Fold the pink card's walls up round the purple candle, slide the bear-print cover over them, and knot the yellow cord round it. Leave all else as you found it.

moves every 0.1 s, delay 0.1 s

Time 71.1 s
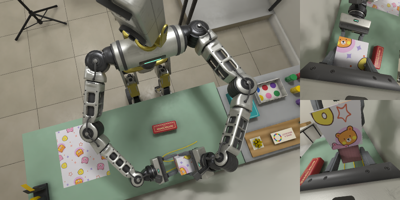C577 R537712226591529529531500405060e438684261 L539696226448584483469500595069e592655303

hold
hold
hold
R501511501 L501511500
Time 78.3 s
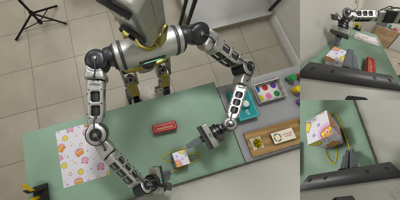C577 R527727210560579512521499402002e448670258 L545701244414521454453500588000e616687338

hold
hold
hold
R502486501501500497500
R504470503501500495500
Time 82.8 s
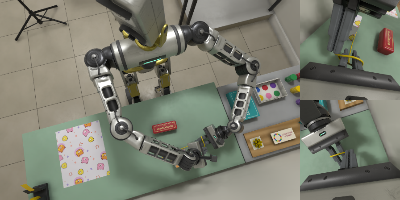C577 R572716241561578515524500403002e474661262 L562726246428557461453501588014e617681337

R500512499500501501500 L500513503
R499511499499501502500 L500512501
R499510499499500503500 L500512501
R499509499499500503500 L500511501
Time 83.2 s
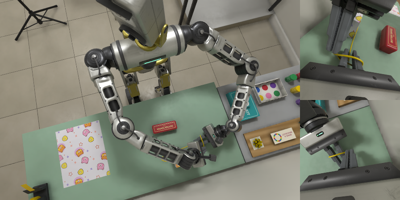C577 R572721241560579514523500403002e475664263 L563730247428557460452501587014e617683338

R499505499
L499504501
hold
hold
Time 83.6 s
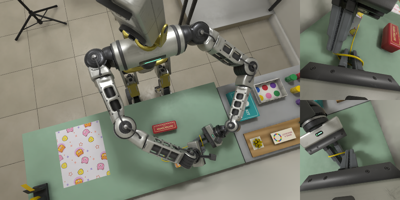C577 R572723241557581514523500403002e477664263 L563732247428557460451501587014e617684338

L500502501501500500493
L500502501501500500493
L500502500500500500495
hold
hold
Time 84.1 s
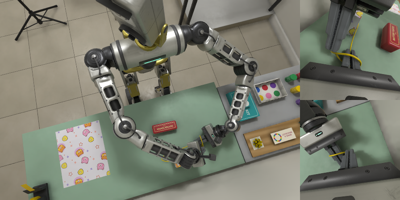C577 R572723240558581513523500403002e476664263 L562732248428557460452500588003e617684338

hold
hold
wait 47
R499497499500500501500 L504494499501500498500
R497493498499500502500 L508486500502500496500
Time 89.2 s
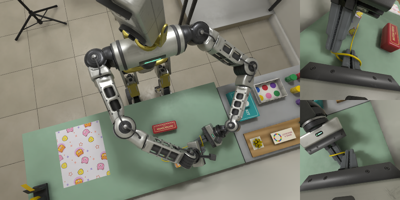C577 R572723241558581513523500403002e476664263 L562732248428557460452500588003e617684338

R492492499499500503500e497488497 L506478502
R488495501500500503500e492487496 L502478505501500498500
R484499503500500503500 L500478506501501498500
R482502506499500503500 L501478506
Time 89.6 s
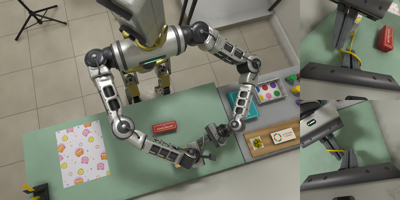C577 R569720240555583513523500403002e475660262 L565725249430561462452500588003e619679339

R481503508499500504500 L506479507501500499500
R484503509499500504500 L510479507501500499500
R488503506499500504500 L516481507501500498500
R490504502499500505500 L518484507501500498500
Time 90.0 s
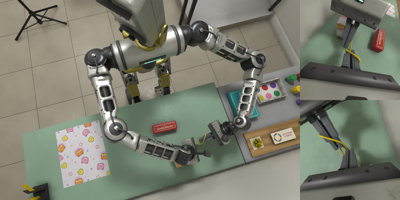C577 R562721244551585512523500403002e468656260 L566716251431562463453500588003e621674341

R495503500499500504500 L513489504
hold
R500501500
hold
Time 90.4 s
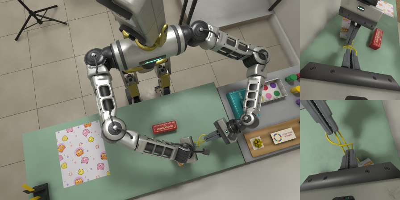C577 R560722245547588511523500403002e468654260 L571711253432564463453500588003e622672344

hold
R498494499501500496500 L496496500501500497500e500492496
R496488497502500491500 L492492499503500495500
R494483495503500487500 L488487499504500493500
